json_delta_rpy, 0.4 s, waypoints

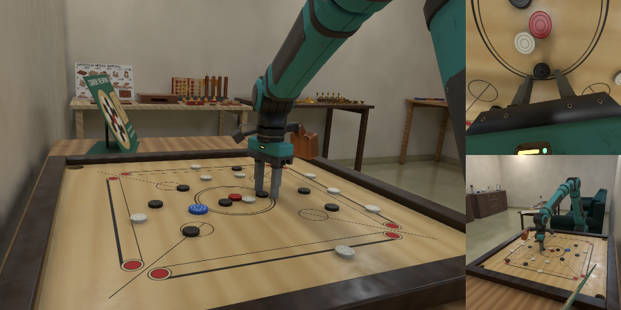R 837 -144 14, 0 0 -100, 96 29 0, 45. Base. Camera 107 215 289, 91 -34 -23, -33 -94 5

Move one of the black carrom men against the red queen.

{"arm": {"position": {"x": 0.8, "y": 0.8, "z": 1.4}, "grip": 0.25}, "base": {"forward": -0.2, "left": 0.0, "turn_left": 0.0}}
